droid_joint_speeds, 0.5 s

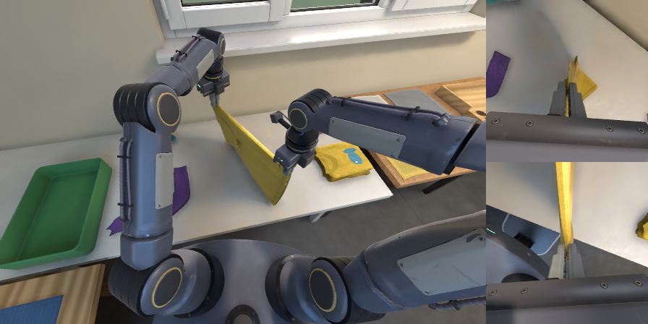R joints -6 11 25 113 -23 70 -1, 346 -116 260, 1 0 -100, 68 -74 1, 3. L joints -17 53 -9 44 -18 84 56, 645 145 261, 9 8 -99, 68 -74 0, 4. Torso joints 524. Base. Head 3 55. Camera 45 3 727, 57 3 -82, 5 -100 0

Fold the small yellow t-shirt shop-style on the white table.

[0.16, -0.11, -0.04, -0.29, 0.04, 0.30, -0.77, 1.00, -0.13, -0.35, -0.11, 0.34, 0.01, 0.07, 0.43, 0.95, 0.000, 0.000, 0.000, 0.000, 0.00, 0.00]
